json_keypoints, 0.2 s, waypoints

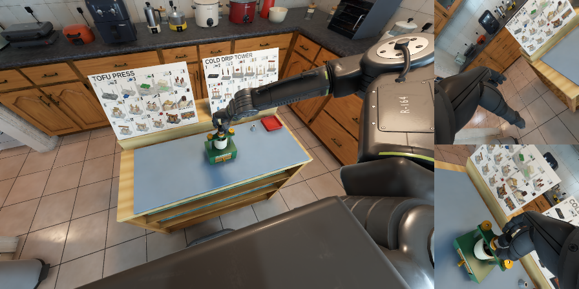R 512 -158 1000, -3 -1 -100, 91 41 -3, 35, tips 13 15 104, 20 63 105, 5 63 105, -8 33 56, -18 33 50. L 325 488 1186, 0 0 -100, -100 0 0, 81, tips 13 10 103, 18 -89 104, 3 -89 105, -11 -90 102, -24 -88 86. Base. Head -17 54. Camera 121 -21 1464, 56 -17 -81, -29 -96 0
{"right": {"points": [515.0, -157.1, 1119.7, 486.9, -169.8, 1000.6, 537.0, -147.0, 999.0], "thumb": [12.7, 15.2, 104.5], "index": [20.0, 63.0, 105.4], "middle": [4.9, 62.7, 105.4], "ring": [-7.9, 33.3, 55.5], "little": [-18.0, 32.9, 50.2]}, "left": {"points": [325.4, 488.5, 1306.2, 274.8, 488.3, 1186.4, 375.4, 488.3, 1186.1], "thumb": [12.6, 10.3, 103.3], "index": [17.8, -89.0, 104.3], "middle": [3.4, -89.5, 105.3], "ring": [-10.6, -90.1, 102.1], "little": [-23.7, -87.8, 85.8]}, "base": [0.0, 0.0, 0.000], "head": [-0.299, 0.949]}

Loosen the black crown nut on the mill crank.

{"right": {"points": [516.1, -159.9, 1121.5, 488.2, -155.4, 1001.6, 542.7, -164.3, 1001.3], "thumb": [13.1, 14.3, 104.6], "ring": [-7.9, 33.3, 55.6], "little": [-17.8, 33.0, 50.0]}, "left": {"points": [325.6, 488.1, 1306.3, 275.1, 487.9, 1186.4, 375.7, 487.9, 1186.2]}, "base": [0.0, 0.1, 0.000]}
